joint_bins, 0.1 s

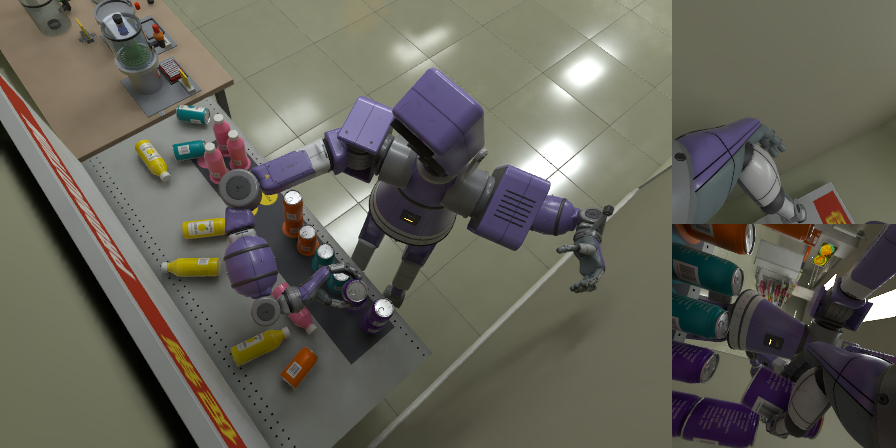R joints 93 46 -102 91 -10 93 3, 314 -64 227, -23 94 -25, -96 -17 22, 51, tips 15 13 124, 21 79 125, 4 79 125, -13 79 121. L joints -23 -4 103 119 141 -87 36, 44 406 305, 66 -70 27, -72 -69 -3, 77, tips 15 -1 125, 21 -93 125, 4 -92 125, -13 -93 121. Torso joints 530. Base. Camera 614 -44 1214, -41 -12 -90, -42 90 7

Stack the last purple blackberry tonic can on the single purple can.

126 125 130 128 123 132 120 98 128 128 128 128 128 128 128 128 128 128 128 128 128 128 128 128 128 128 128 204 128 128 128 128 128 128 128 128 128 128 128 128 128 128 128 128
